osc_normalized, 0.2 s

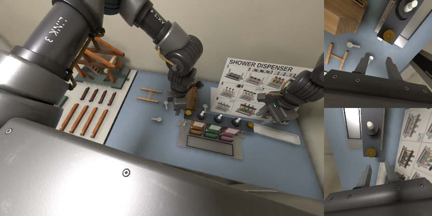R 487 -316 173, 0 1 -100, 94 34 0, 36. L 435 50 163, 0 0 -100, -93 -36 0, 44. Base. Camera 113 20 677, 50 15 -85, 29 -96 0

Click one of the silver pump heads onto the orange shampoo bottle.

[0.070, -0.079, 0.004, 0.000, 0.000, 0.000, 0.34, -0.029, 0.220, -0.255, -0.005, 0.001, -0.125, 0.20, 0.000, 0.000, 0.000]
